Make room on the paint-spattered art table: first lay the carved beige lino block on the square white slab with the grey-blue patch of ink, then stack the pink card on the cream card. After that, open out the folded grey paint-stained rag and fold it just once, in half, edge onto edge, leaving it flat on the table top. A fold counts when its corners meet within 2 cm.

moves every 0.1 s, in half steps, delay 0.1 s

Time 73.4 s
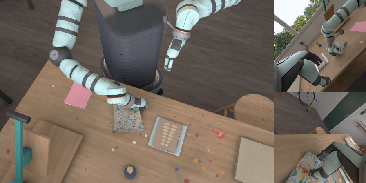C563 R501740352497600499600503508025t512506604i518541605m504544606e420690389 L532690381499600500535500594048t512491604i518431605m503430605e603644443

Rt500509500i499500500m500498499
Rt501516499i499496499m500498498
Rt501522498i499492497m500495497
Rt501522497i499490496m500493497
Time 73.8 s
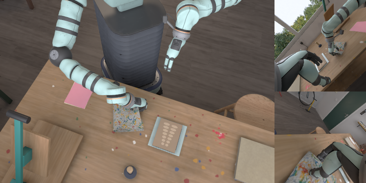C563 R501740352497600499600503508015t513512604i517538604m504541605e420690389 L532690381499600500535500594048t512491604i518431605m503430605e603644443

Rt501518497i498492496m500492498
Rt501514497i499494497m501492497
Rt501514497
Rt501515496
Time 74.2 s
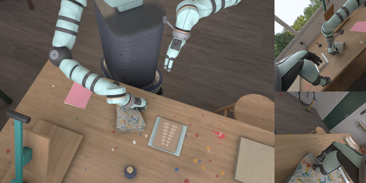C563 R501740352497600499600503508000t513522604i517534602m504535604e420690389 L532690381499600500535500594048t512491604i518431605m503430605e603644443

hold
hold
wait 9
R496490502
R490478500
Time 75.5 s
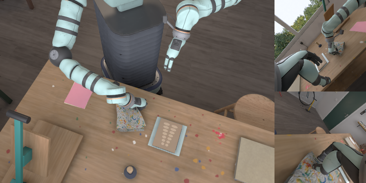C563 R501740352497600499600503508000t513523604i517534602m505535604e420690389 L532690381499600500535500594048t512491604i518431605m503430605e603644443

R486468500
R484466501
R484468501
R487470501
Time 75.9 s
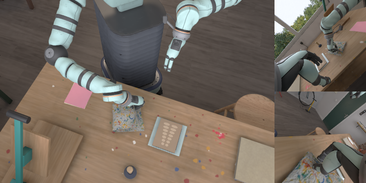C563 R497733351497600499600503508000t513523604i517534602m505535604e416686389 L532690381499600500535500594048t512491604i518431605m503430605e603644443

R492478501
hold
hold
hold
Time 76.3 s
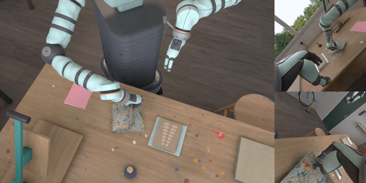C563 R496731351497600499600503508000t513523604i517534602m505535604e415685389 L532690381499600500535500594048t512491604i518431605m503430605e603644443

R500496503
hold
hold
hold
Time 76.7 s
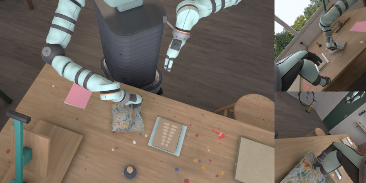C563 R496730351497600499600503508000t513523604i517534602m505535604e415685389 L532690381499600500535500594048t512491604i518431605m503430605e603644443

hold
R503512502
R505528503
R508534503
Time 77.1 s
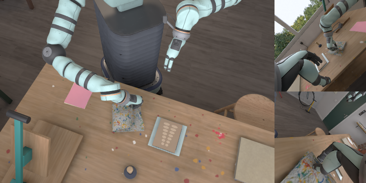C563 R497734351497600499600503508000t513523604i517534602m505535604e416687389 L532690381499600500535500594048t512491604i518431605m503430605e603644443

R508530503t501514496m499498499
R503516502t501508498i501503501m498505501
R500502503t500496500i502521504m498520503
Rt500487500i501532503m499532501
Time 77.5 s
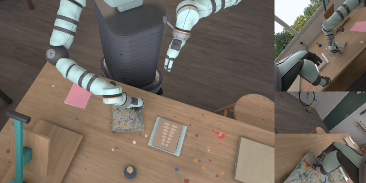C563 R498739351497600499600503508004t513524604i518539604m504541605e417689390 L532690381499600500535500594048t512491604i518431605m503430605e603644443

Rt500485501i500530501
Ri499520499m500517499
hold
hold
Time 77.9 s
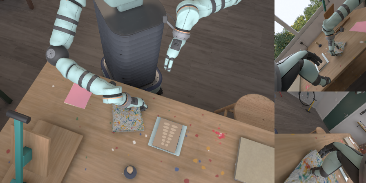C563 R498738351497600499600503508045t513510604i518568606m504568605e417689390 L532690381499600500535500594048t512491604i518431605m503430605e603644443

Ri500501500m500501500
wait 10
R502494501
R503488502
R502482504
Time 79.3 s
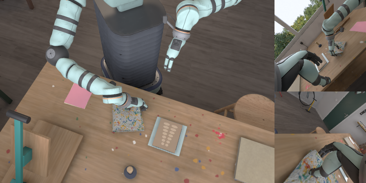C563 R498738351497600499600503508048t513509605i517570605m503569605e417689390 L532690381499600500535500594048t512491604i518431605m503430605e603644443

R499476502
R494472501
R489472502
R487478501
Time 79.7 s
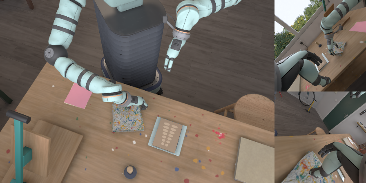C563 R497734351497600499600503508048t513509605i517570605m503569605e416687389 L532690381499600500535500594048t512491604i518431605m503430605e603644443

R491484503
R496490502
hold
hold
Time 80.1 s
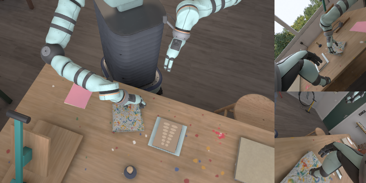C563 R495731351497600499600503508048t513509605i517570605m503569605e414685389 L532690381499600500535500594048t512491604i518431605m503430605e603644443

hold
R503500502500498500500
R508502503501494498500
R512508504500492497500
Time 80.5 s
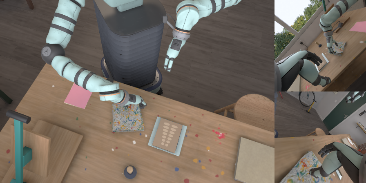C563 R496731351497600500599503510048t513509605i517570605m503569605e415685389 L532690381499600500535500594048t512491604i518431605m503430605e603644443

R514512505500492497500
R509516504
R505518503500496500500
R500520503
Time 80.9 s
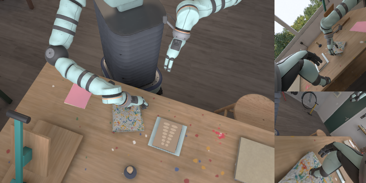C563 R498736351499600500599501515048t513509605i517570605m503569605e418688389 L532690381499600500535500594048t512491604i518431605m503430605e603644443

R498516503
R498510503
R499506502
hold
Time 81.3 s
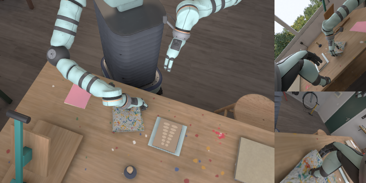C563 R498739351499600500599501515048t513509605i517570605m503569605e418689390 L532690381499600500535500594048t512491604i518431605m503430605e603644443

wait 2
Rt500505500i500495500m500495500
hold
Rt500505500i500495500m500495500
Rt500504500i500495500m500495500
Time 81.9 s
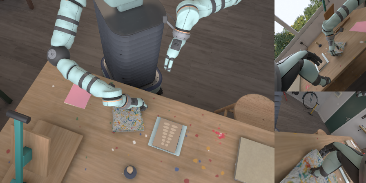C563 R498739351499600500599502515042t513512605i517567605m503566605e418690390 L532690381499600500535500594048t512491604i518431605m503430605e603644443

Rt500504500i500495500m500495500
Rt500504500i500495500m500495500
Rt500504500i500495500m500495500
Rt500505500i500495500m500495500
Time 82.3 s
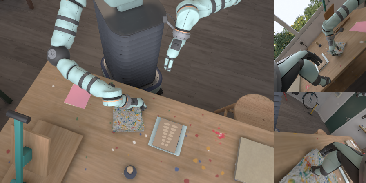C563 R498739351499600500599502515032t513516605i517561605m504560605e418690390 L532690381499600500535500594048t512491604i518431605m503430605e603644443

Rt500505500i500494500m500495500
Rt500505500i500494500m500495500
Rt500505500i500494500m500494500
Rt500506500i500494500m500494500
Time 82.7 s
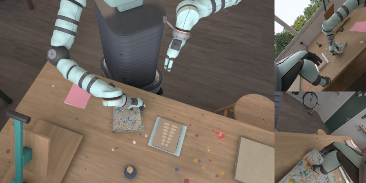C563 R498739351499600500599502515022t513520605i517555606m504555606e418689390 L532690381499600500535500594048t512491604i518431605m503430605e603644443

Rt500506500i500493500m500494500
Rt500506499i500493499m500494499
Rt500507499i500492499m500493499
Rt499506499i500494499m500493499
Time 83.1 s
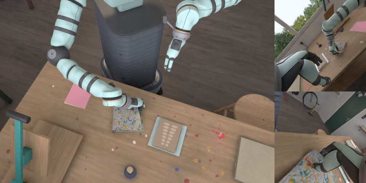C563 R498739351499600500599502515011t513525605i517547606m503549606e418689390 L532690381499600500535500594048t512491604i518431605m503430605e603644443

Ri500495499m500494499
Rt500505500i500495499m500493499
Rt500505500m500493499
Rt500506500
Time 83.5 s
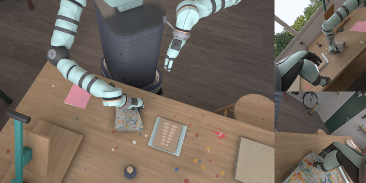C563 R498739351499600500599502515002t513529605i518542605m503544606e418689390 L532690381499600500535500594048t512491604i518431605m503430605e603644443

Rt500506499i500497499m500497499
Rt501513496i499492497m501495497
Rt501519493i498488495m501492496
Rt502521492i498486494
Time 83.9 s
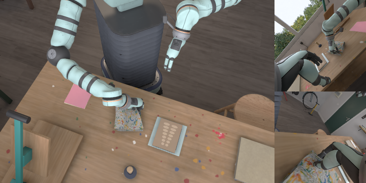C563 R498739351498600500599502515000t513530606i518542606m503541606e418689390 L532690381499600500535500594048t512491604i518431605m503430605e603644443

Rm501492496
hold
hold
hold
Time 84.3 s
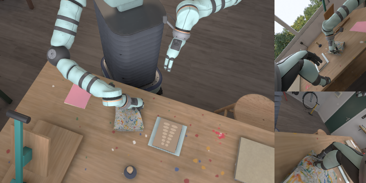C563 R498739351498600500599502515000t513530605i519541605m505540606e418689390 L532690381499600500535500594048t512491604i518431605m503430605e603644443

hold
hold
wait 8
R496488502
R487470501
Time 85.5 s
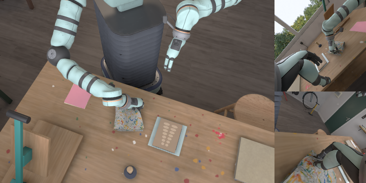C563 R498739351498600500599502515000t513530605i520541605m505540606e418689390 L532690381499600500535500594048t512491604i518431605m503430605e603644443

R481458499
R481454499t502521492
R486464500
R492482501
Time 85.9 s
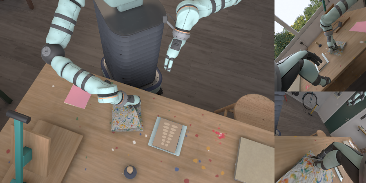C563 R494731351499600499599501515000t513530605i519541605m505540606e414685389 L532690381499600500535500594048t512491604i518431605m503430605e603644443

R499492502
hold
hold
hold
hold
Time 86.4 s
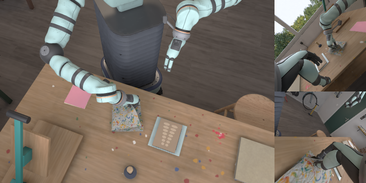C563 R493730351499600500599502515000t513530605i519541605m505540606e413684389 L532690381499600500535500594048t512491604i518431605m503430605e603644443

hold
R496488502501504496500
R489478502500506493500
R479466502501510488500
R470454501501514484500e462496523
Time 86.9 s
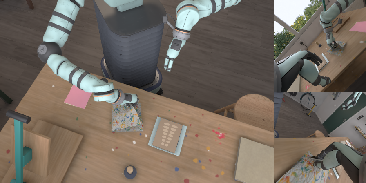C563 R492727351502600500599498512000t513530605i519541605m505540606e411684390 L532690381499600500535500594048t512491604i518431605m503430605e603644443

R462448503500514478500
R454450502501510474500
R446460501502506472500
R441468501502502472500
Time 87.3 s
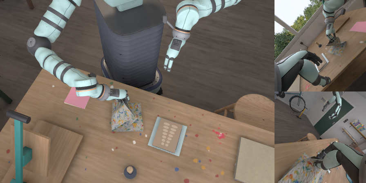C563 R483716350520598500598480503000t513530605i519541605m505540606e400682396 L532690381499600500535500594048t512491604i518431605m503430605e603644443

R437476500501500471500
R434486500501500471500
R433498502501500474500
R433506502501500474500
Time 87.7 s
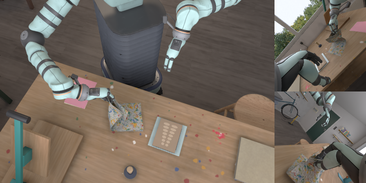C563 R469712350541591501591459502000t512530605i519540605m505540606e391684406 L532690381499600500535500594048t512491604i518431605m503430605e603644443

R438514501500500478500
R448520501500500483500
R463516501499498487500
R476508503501498491500
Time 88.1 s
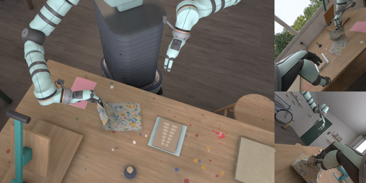C563 R456716350556583501583444502000t512530605i519540605m505540606e389690414 L532690381499600500535500594048t512491604i518431605m503430605e603644443

R489502502501500496500
hold
R500498503
hold
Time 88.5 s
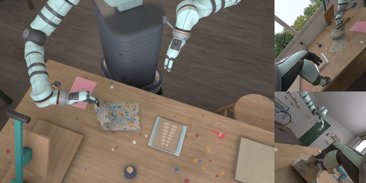C563 R455717350558582501582442502000t512530605i519540605m505540606e389691415 L532690381499600500535500594048t512491604i518431605m503430605e603644443

hold
hold
hold
hold
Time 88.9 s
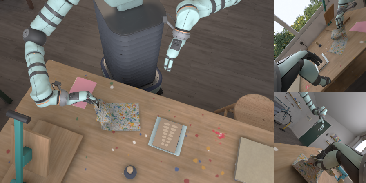C563 R455717350557582501582443502000t512530605i519540605m505540606e389691415 L532690381499600500535500594048t512491604i518431605m503430605e603644443

R496502502
R487510501500500497500e510516502
R474522499500500493500e521530505
R466534496500500490500e528534502
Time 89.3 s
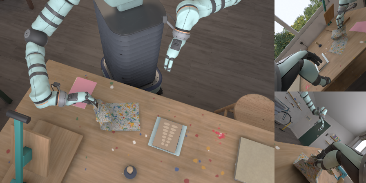C563 R451720349560580501580440502000t512530605i519540605m505540606e391694416 L532690381499600500535500594048t512491604i518431605m503430605e603644443

R463542497500500493500e534534500
R467548499499500494500e538534495
R476550500500500497500e533524491
R486548500501500498500e530518489
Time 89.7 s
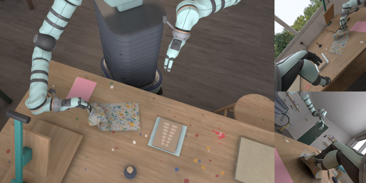C563 R445730348564577501577436502000t512530605i519540605m505540606e396700416 L532690381499600500535500594048t512491604i518431605m503430605e603644443

R494536501500500500500e527514489
R503526502e522512493
R510514502e516508494
R512510504
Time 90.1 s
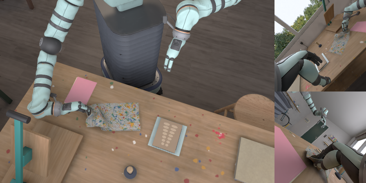C563 R444738348564577501577436502000t512530605i519540605m505540606e402704414 L532690381499600500535500594048t512491604i518431605m503430605e603644443

R509506501
R506502502
hold
hold
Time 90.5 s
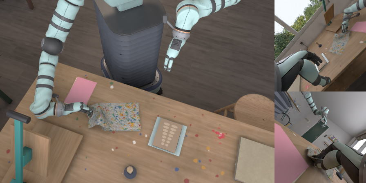C563 R445739348564577501577436502000t512530605i519540605m505540606e403704414 L532690381499600500535500594048t512491604i518431605m503430605e603644443

hold
Rt502520492i497490495
Rt501511496i498498498m499501498
Rt501499498i499508500m499512500
Rt500493499i499516501m499514500
Rt501491500i499515500m499514500
Rt500490501i499510500m499508500
